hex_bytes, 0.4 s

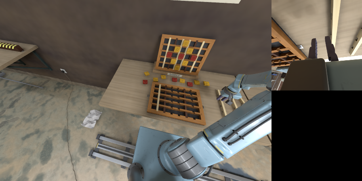R 633 593 354, 0 100 0, 96 0 -28, 21. Base. Camera 657, 0 81 59, 100 0 0

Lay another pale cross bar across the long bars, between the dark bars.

8359AF8D0800800800B59800800800
